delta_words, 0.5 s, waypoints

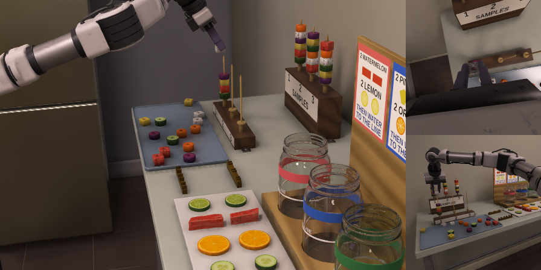R 33 422 1663, 49 86 9, 18 0 -98, 23. Base. Camera 643, -1 39 92, 100 4 0

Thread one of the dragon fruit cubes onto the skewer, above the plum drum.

R right 11 down 22 away 2 tipaway 0 close 4 B500500500
